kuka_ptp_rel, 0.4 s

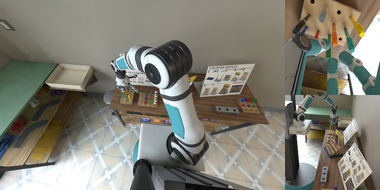R joints -45 31 99 0 50 -102, 453 387 181, 0 -1 -100, -84 54 -1, 22, tips 0 -19 146, 111 -36 131, 11 15 146, -11 15 147, -113 -37 129. Torso joints 693. Base. Camera 9 197 843, 51 5 -86, 10 -99 0

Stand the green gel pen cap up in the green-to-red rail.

PTP_REL {A1 -2.71, A2 3.67, A3 -4.58, A4 0.12, A5 1.07, A6 1.17}
GRIP(21.6)
